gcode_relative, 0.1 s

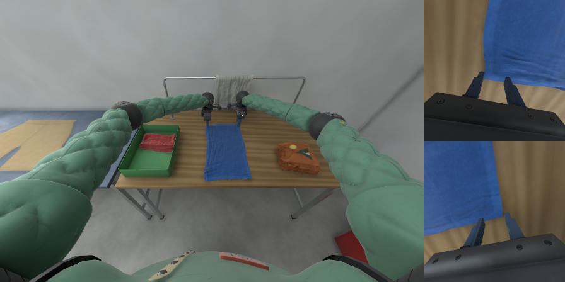R 988 -202 45, 0 1 -100, 100 1 0, 44. L 972 28 43, 0 1 -100, -100 -1 0, 44. Base. Head 0 46. Camera 150 -2 729, 69 0 -73, 0 -100 0

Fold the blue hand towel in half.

T1 G91 G1 X-1.5 Y0.1 Z-4.6
T2 G91 G1 X-0.6 Y0.0 Z-5.1
